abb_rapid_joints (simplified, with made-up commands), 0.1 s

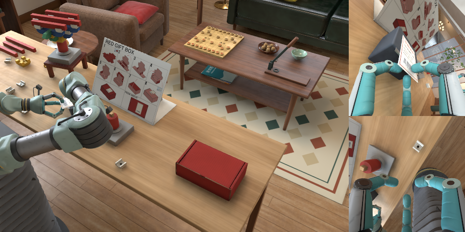R joints 121 51 -116 124 -111 89 44, 440 -240 921, 17 0 -99, -99 -1 -17, 39, tips 0 -28 133, 24 13 133, -24 14 132. L joints 59 52 -98 116 -37 -36 -59, 537 103 807, 75 -64 -17, 13 -11 98, 21, tips 0 19 132, 16 -9 132, -16 -9 133. Torso joints 264. Base. Camera -97 -1036 1806, 59 45 -67, 61 -80 0
T_ROB_R: MoveAbsJ [120.5,50.6,-116.3,124.3,-111.0,88.6,43.6], v10, fine, tool0;
T_ROB_R: g_MoveTo 39.4;
T_ROB_R: Set_thumb [0.0,-28.1,132.8];
T_ROB_R: Set_index [23.6,13.4,132.6];
T_ROB_R: Set_middle [-24.0,14.1,132.5];
T_ROB_L: MoveAbsJ [58.7,52.3,-97.8,116.1,-37.2,-36.1,-59.4], v10, fine, tool0;
T_ROB_L: g_MoveTo 21.3;
T_ROB_L: Set_thumb [0.0,18.8,132.3];
T_ROB_L: Set_index [16.2,-9.4,132.3];
T_ROB_L: Set_middle [-15.9,-9.2,132.6];
Set_torso [264.0];
Set_base [0.0,0.0,0.0];

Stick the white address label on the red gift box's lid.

T_ROB_R: g_MoveTo 39.6;
T_ROB_R: Set_index [23.8,13.6,132.7];
T_ROB_R: Set_middle [-23.8,13.7,132.8];
T_ROB_L: MoveAbsJ [58.7,52.3,-97.8,116.0,-37.2,-36.1,-59.4], v10, fine, tool0;
T_ROB_L: g_MoveTo 16.9;
T_ROB_L: Set_thumb [0.0,14.8,132.3];
T_ROB_L: Set_index [13.2,-7.4,132.3];
T_ROB_L: Set_middle [-11.9,-7.2,132.6];
Set_base [0.0,-0.2,0.0];
